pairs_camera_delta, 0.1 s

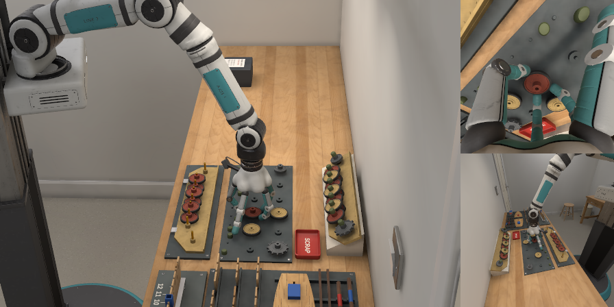R 63 161 1953, 4 85 52, 99 4 -13, 49, tips 0 -33 146, 112 -36 130, 19 26 146, -19 26 146, -110 -36 132. Base. Camera 1173, -4 -85 -52

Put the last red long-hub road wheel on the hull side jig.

position x=+0 y=+0 z=+0 grip=-23 thumb thumb_x=+0 thumb_y=+17 thumb_z=-8 index index_x=-3 index_y=+0 index_z=+3 middle middle_x=-10 middle_y=-13 middle_z=-7 ring ring_x=+10 ring_y=-13 ring_z=-8 little little_x=+0 little_y=+0 little_z=+0
